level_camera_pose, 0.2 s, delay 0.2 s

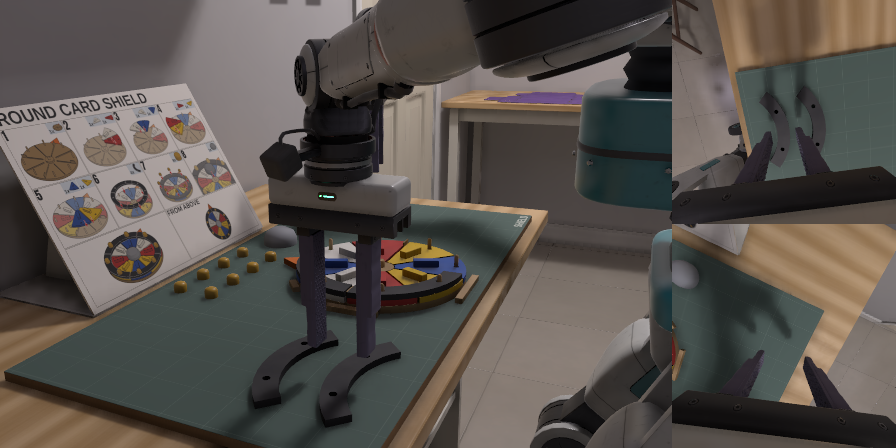R 71 255 1255, 1 100 0, 17 0 99, 71. L -1 299 593, 0 100 0, -90 0 43, 43. Base. Camera 359, -1 29 96, 100 2 0
R518564564501600500517500599071 L500575398500600500410500543043 B500500500

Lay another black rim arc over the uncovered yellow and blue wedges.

L500576398
